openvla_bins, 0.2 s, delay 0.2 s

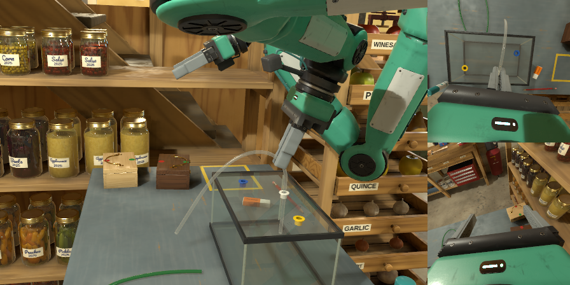R -75 -159 901, -88 47 6, -7 -26 96, 110. L 116 29 705, -38 89 25, -6 -29 95, 5. Camera 414, 5 -95 -30

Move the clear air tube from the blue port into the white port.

128 128 128 128 128 128 255 127 135 131 128 129 126 0
